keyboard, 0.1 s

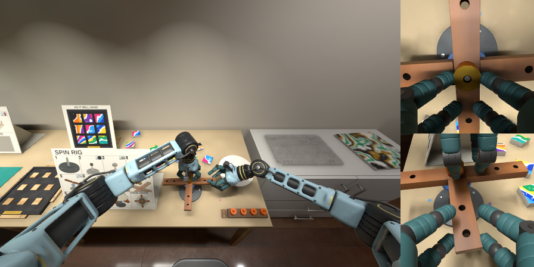R 57 585 312, -81 57 12, 14 0 99, 22, tips 19 -19 131, 19 19 131, -19 20 131, -19 -20 131. L -50 577 327, 0 100 0, -100 0 5, 24, tips 19 20 131, 19 -20 131, -19 -13 129, -19 14 129. Base. Head 0 43. Camera 697, 0 68 73, 100 0 0

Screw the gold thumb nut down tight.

L> d4 r1 s2 e12 x16 thumb 0 2 1 index 0 -2 2 middle 0 -3 3 ring 0 3 2
